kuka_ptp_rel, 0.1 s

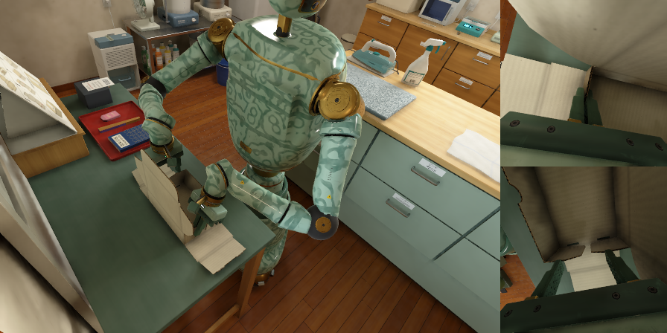R joints 59 24 -65 106 107 -133 28, 421 -89 78, -2 0 -100, 100 1 -2, 72. L joints 44 32 -63 115 62 -113 103, 456 127 36, 41 1 -91, 1 -100 0, 2. Torso joints 325. Base. Camera 712 505 785, -54 -45 -71, -73 68 12

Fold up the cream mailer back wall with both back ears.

R: PTP_REL {A1 -0.02, A2 -0.29, A3 0.25, A4 -0.87, A5 -0.38, A6 0.21, A7 -0.81}
L: GRIP(0.0)
